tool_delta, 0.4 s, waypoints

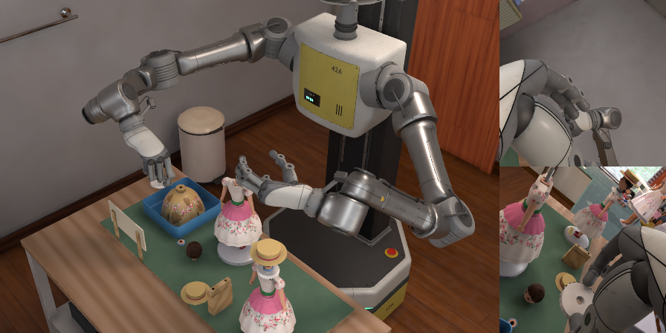R -232 1017 1273, 5 99 -11, 65 -12 -75, 21, tips 15 24 122, 17 76 123, 7 48 73, -11 45 65. L 15 865 1163, -45 -22 87, 89 0 46, 61, tips 12 -12 134, 26 -90 135, 7 -90 135, -11 -44 71. Base. Camera 1239, 0 61 80, 100 1 0

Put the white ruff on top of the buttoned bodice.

R517551362463492506485t500505499i500495498m500500500r500500500 L539421570499546501501t500500500i500500500m500500500r500500499 B500500500
